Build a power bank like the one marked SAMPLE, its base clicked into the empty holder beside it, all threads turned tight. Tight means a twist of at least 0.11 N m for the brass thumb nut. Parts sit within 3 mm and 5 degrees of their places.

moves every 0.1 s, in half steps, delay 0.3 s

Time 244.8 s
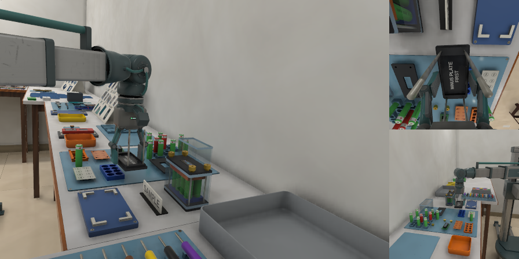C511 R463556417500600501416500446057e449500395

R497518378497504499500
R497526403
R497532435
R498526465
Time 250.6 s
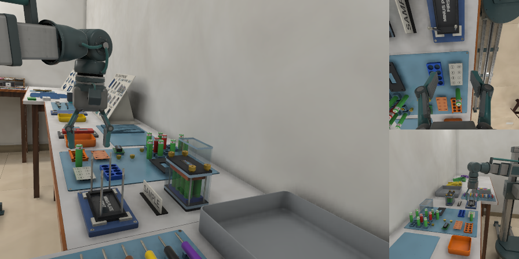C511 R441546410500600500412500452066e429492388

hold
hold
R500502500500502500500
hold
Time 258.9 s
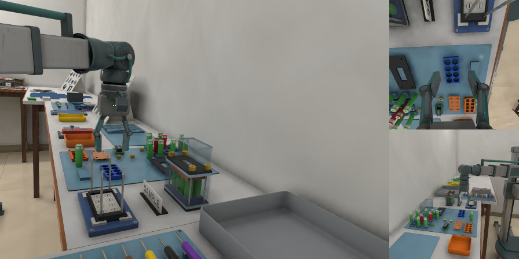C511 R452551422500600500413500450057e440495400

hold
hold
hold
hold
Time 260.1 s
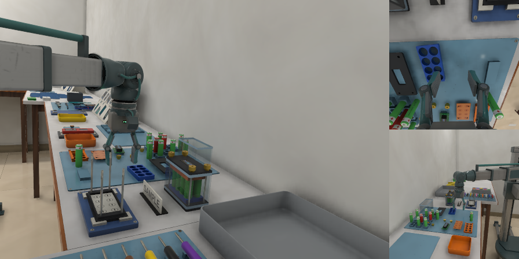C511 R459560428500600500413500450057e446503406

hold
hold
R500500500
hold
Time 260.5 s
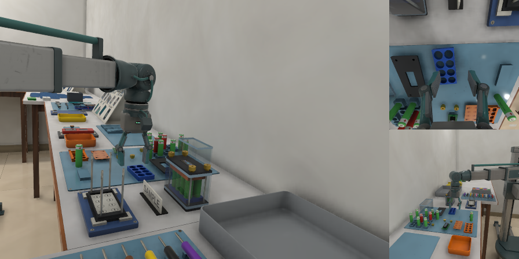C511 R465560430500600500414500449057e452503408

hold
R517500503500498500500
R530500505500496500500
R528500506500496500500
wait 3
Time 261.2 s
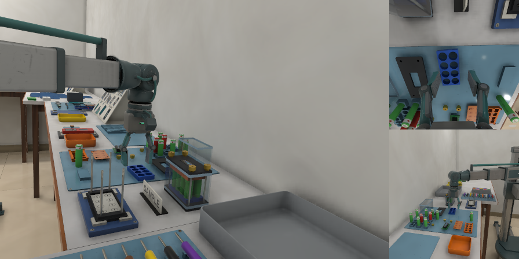C511 R468560430500600500415500448057e455503409

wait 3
R504512500500496500500
R507524501500494500500
R507530501
R504528503
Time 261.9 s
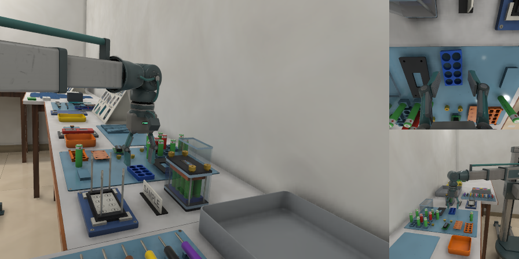C511 R469560431500600500415500448057e455503409

R501520502
R500514500
hold
hold
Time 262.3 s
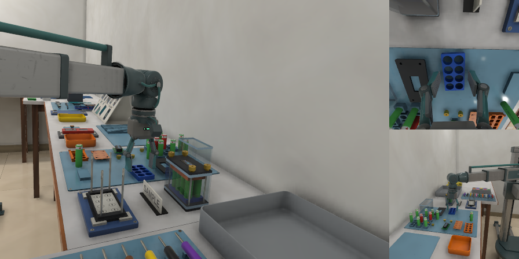C511 R470565431500600500416500445057e456507409

hold
R500502500500500500484
hold
hold
hold
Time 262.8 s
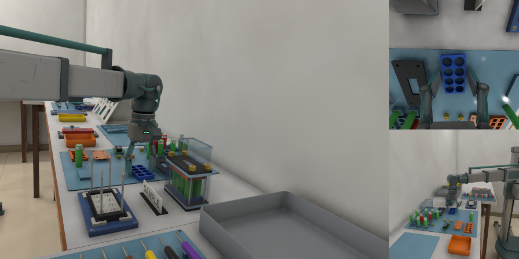C511 R470567431500600500416500445057e456509409

hold
hold
R499494498
R498474487500500500493
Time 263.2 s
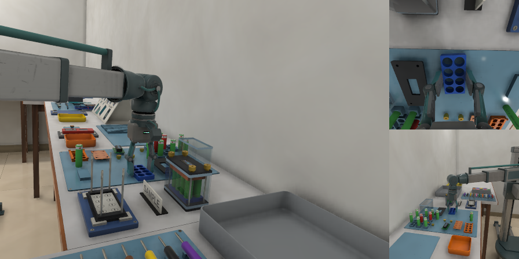C511 R470567431500600500416500445045e456509409

R498450474500500500504
R495428449
R492418430500502500500
R488416414
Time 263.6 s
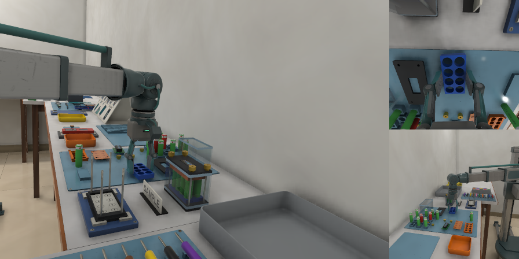C511 R469564430500600500416500445045e456508409

R487418411
R488420408500502500500
R488420408
R487420406498502501500
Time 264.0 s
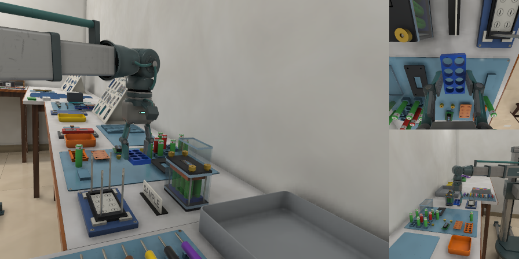C511 R468550417500600501416500446045e454496398

R488422405498502501500
R489428402
R488444401500502500500
R488490408
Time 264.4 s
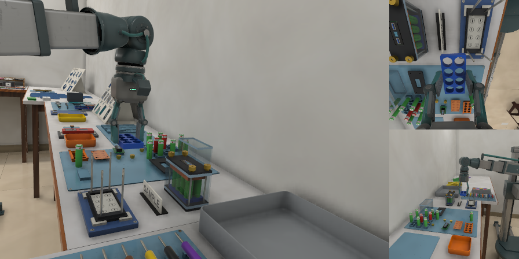C511 R466536401500600501415500447045e451484383

R490544422
R493588450
R497610472497502499500
R499618489
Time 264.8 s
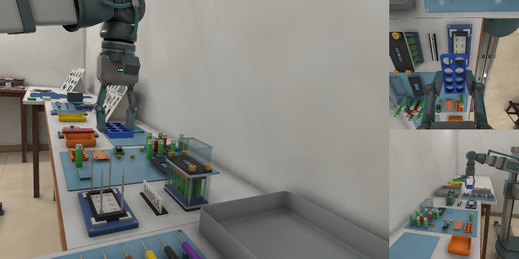C511 R464529384500600501415500448045e448476367

R501616497
R500598500
R498574501
R498544501
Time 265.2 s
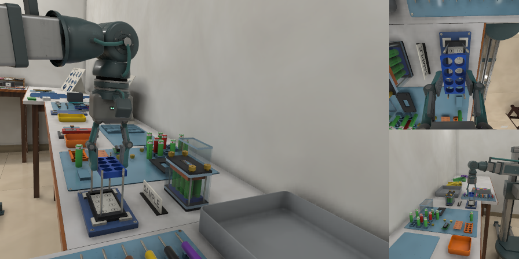C511 R463548379500600500414500449045e447491360

hold
hold
hold
R501502497
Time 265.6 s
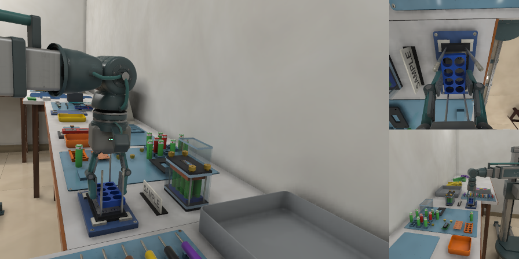C511 R463560379500600500414500449045e446503360

R500504496
R498506496500502500500
R494506496500504500500
R495506498
R496508500
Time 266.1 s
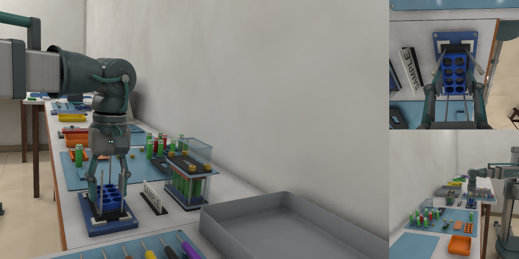C511 R463561378500600500414500449045e446504360

R498510501
R500510500
hold
hold
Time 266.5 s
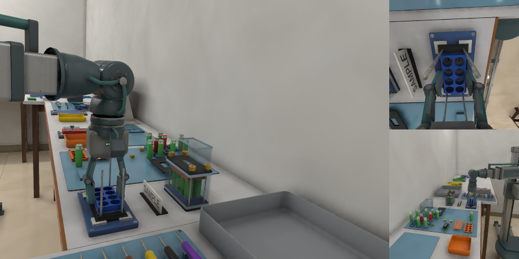C511 R462562378500600500413500450045e446505360

R500502500500502500500
hold
hold
R500502500500500500510
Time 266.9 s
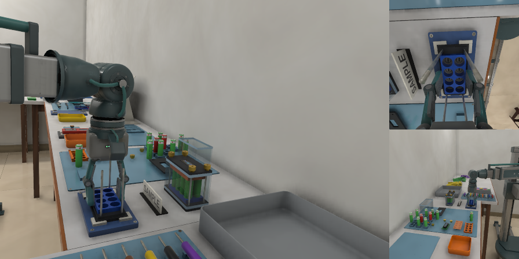C511 R462563378500600500413500450045e446506360

R500502500500500500508
hold
hold
R500494500
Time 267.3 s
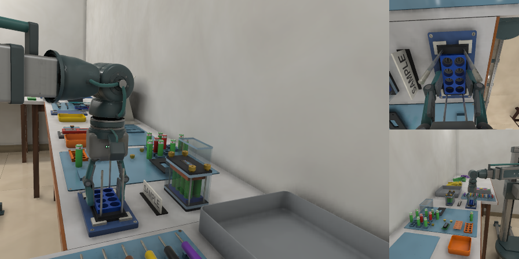C511 R462563378500600500413500451049e445506360

R501470502
R503440505
R505410515
R511396530501502502500
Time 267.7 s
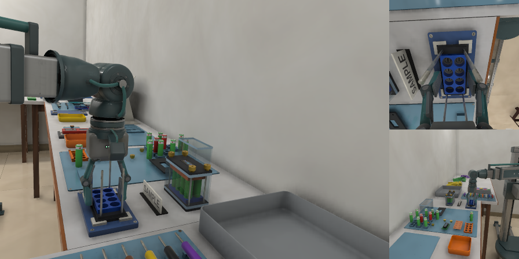C511 R462563378500600500413500451053e445506360

R519398555503504501500
R528414578503506501500
R534442599504508503500
R538466613504510503500
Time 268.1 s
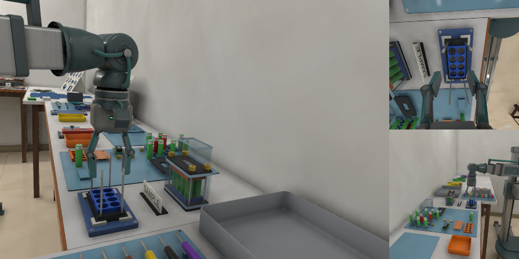C511 R463547382500600500413500451053e447495362

R542484620504510503500
R543494622505510502500
R541498623506512504500
R541498623508512503500
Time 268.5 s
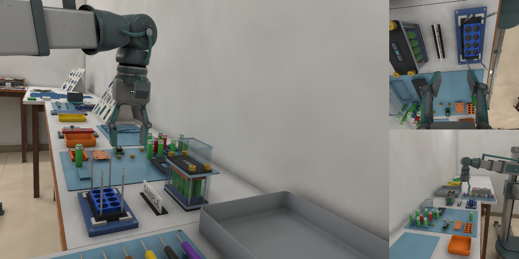C511 R469537399499600502410500456053e453485376

R543498622508514503500
R543498622507514501500
R541498623505514502500
R541498623505512502500
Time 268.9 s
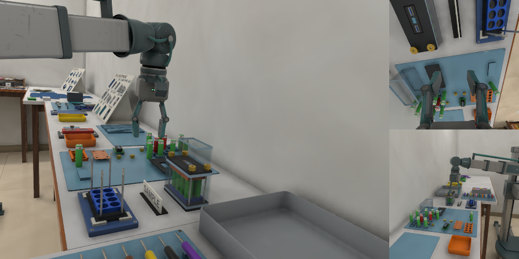C511 R477537420497600506407500462053e462483395

R543498622508512503500
R542498620508512503500
R542498620507514501500
R541500623507512501500
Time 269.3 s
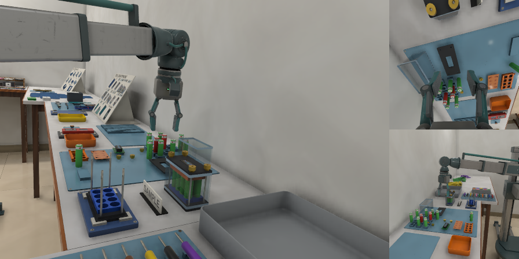C511 R484536442497600509405500470053e471483414

R543502622507512501500
R541508618505510502500
R539526610504508500500
R534546599504508500500
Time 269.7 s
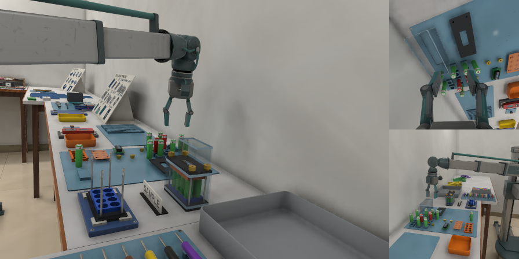C511 R492536464497599514403500477053e479483433

R524560571
R513560540
R505542515
hold
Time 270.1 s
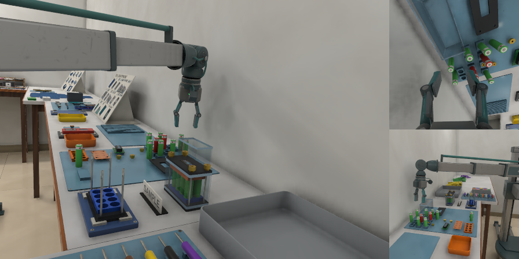C511 R498542483497599516402500483053e486486451

hold
hold
hold
hold
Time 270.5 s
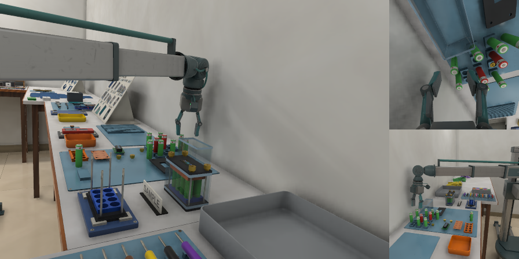C511 R500548486497599517401500483053e488493456

R500504500500500500478
R498508501
R498512505
R499514507
R498520505
R499526503
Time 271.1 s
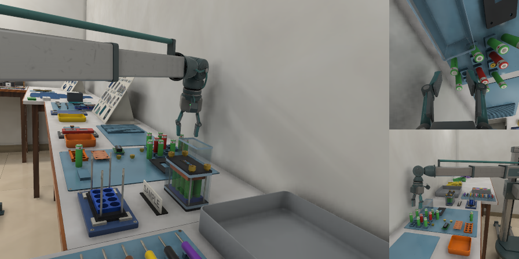C511 R499549486497598517401500483046e488494455

R500526500
R500522500
hold
R500506500
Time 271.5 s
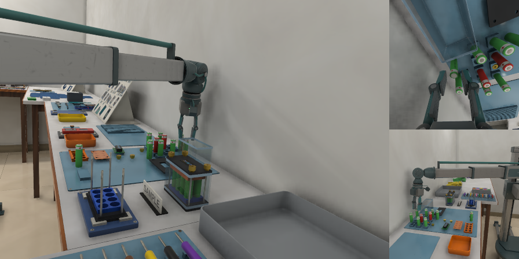C511 R499553487497598517401500483031e487497456

hold
hold
hold
R500500500500500500480
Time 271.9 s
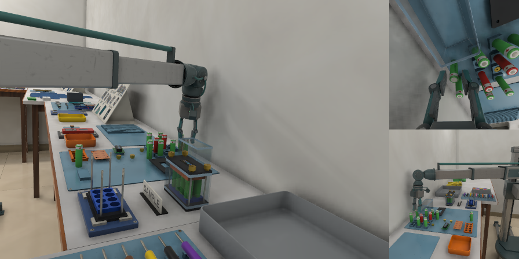C511 R499555487497598517401500483031e487499456

hold
hold
hold
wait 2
R500482500
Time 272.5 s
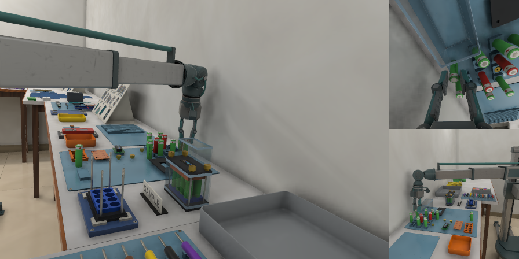C511 R499555487497598517401500483019e487500456

R500452500500500500493
R500418500500500500504
R499392498
R492392479
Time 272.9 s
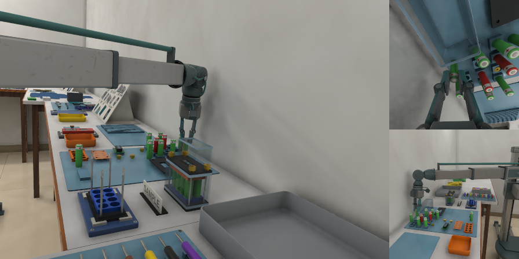C511 R499555487497598517401500483017e487499456

R479414445500496500500
R467444411500494500500
R459468391500490500500
R455480382500488500500
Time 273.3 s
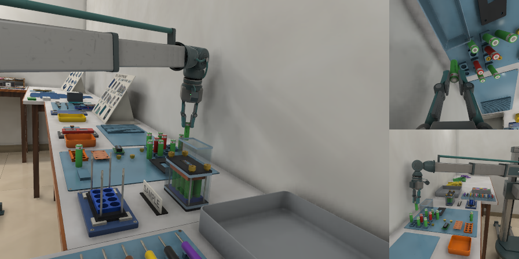C511 R499538486497598517401500483017e487484456

R453486378500488500500
R455486377500488500500
R455486377498488501500
R455486377498486501500
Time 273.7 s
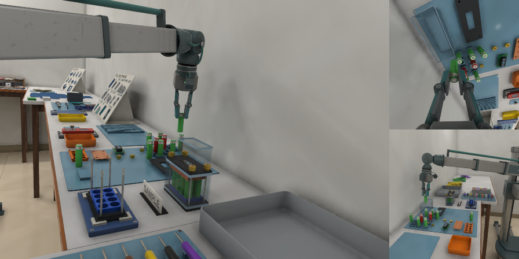C511 R492530469497598517402500478017e481478439

R455486377498484501500
R455486377500484500500
R455484377500486500500
R455486377500486500500
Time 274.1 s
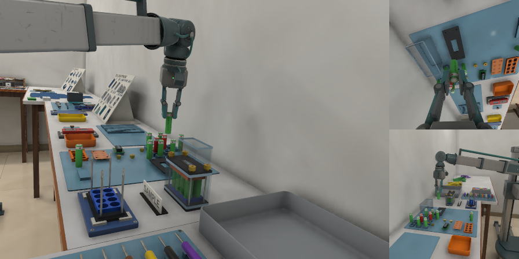C511 R484528447495598517404500471017e473476418

R453486378498486501500
R455486377498486501500
R455486377498488501500
R455486377500488500500
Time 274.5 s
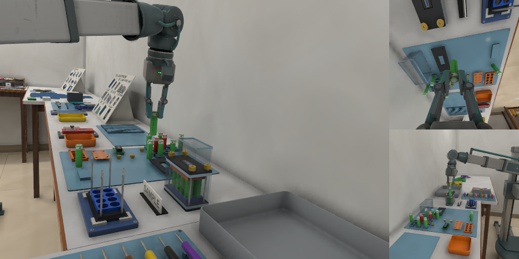C511 R476525426494598517407501462017e465474397

R455486377500490500500
R460504393500490500500
R468540418
R481580449498496501500
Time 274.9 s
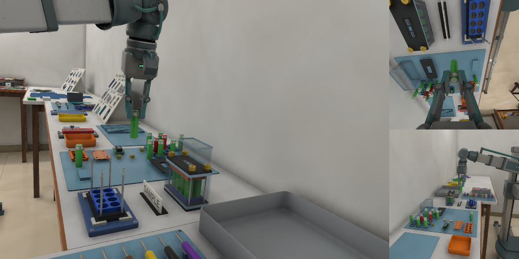C511 R468523404492598516411500455017e457473376

R490606476
R497608490
R499594498
R500566500
